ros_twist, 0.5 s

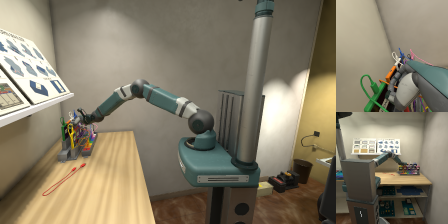R 823 -357 183, 85 19 -50, 25 -97 7, 0, tips 18 39 107, 19 51 108, 7 44 64. Base. Camera 251 696 501, -6 -98 -20, -100 6 3

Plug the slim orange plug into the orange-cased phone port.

twist: {linear: {x: -0.016, y: 0.002, z: 0.084}, angular: {x: 0.11, y: -0.47, z: -0.10}}
gripper: {position: 0.000}
thumb: {thumb_x: 0.000, thumb_y: 0.002, thumb_z: -0.002}
index: {index_x: 0.000, index_y: -0.002, index_z: -0.001}
middle: {middle_x: 0.000, middle_y: 0.002, middle_z: -0.002}
cmd_vel: {linear: {x: 0.000, y: 0.000}, angular: {z: 0.000}}
